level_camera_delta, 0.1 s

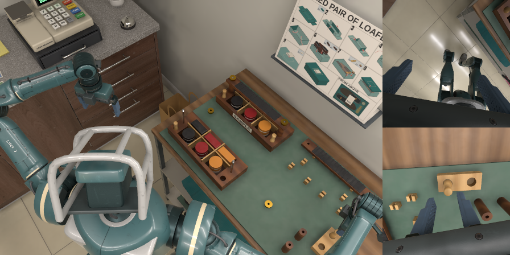R 508 1117 332, 0 100 0, -67 0 -75, 36. L -313 910 679, 0 100 0, 96 0 -28, 110. Base. Camera 1254, 0 83 55, 100 0 0

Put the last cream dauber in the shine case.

R499513500499499500500 L500500500 B500500500
